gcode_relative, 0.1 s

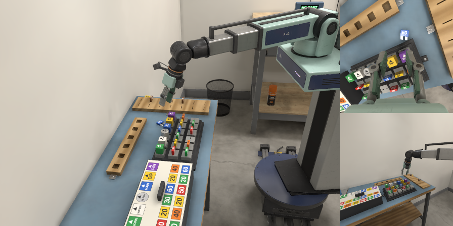R 728 189 961, 32 -4 -95, -59 -79 -17, 38. Base. Camera 709 1254 1588, 0 -84 -54, -100 3 -6

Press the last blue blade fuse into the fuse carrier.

G91 G1 X8.3 Y-8.7 Z-16.3 A1.3 B4.9 C-1.7 S37.9
